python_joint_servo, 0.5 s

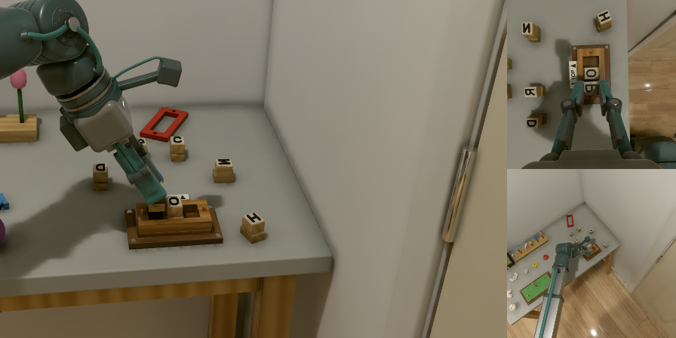R joints -45 84 164 116 -23 -64 52, 679 524 71, 50 0 -87, -1 -100 0, 21. Torso joints 654. Camera 587 -300 605, 22 82 -52, 97 -21 7
arm.servo_j([-0.794, 1.469, 0.164, 0.116, -0.408, -1.123, 0.913])
arm.gripper.move(0.021)
torso.move(0.654)

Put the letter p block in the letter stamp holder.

arm.servo_j([-0.794, 1.452, 0.164, 0.116, -0.411, -1.107, 0.920])
arm.gripper.move(0.011)
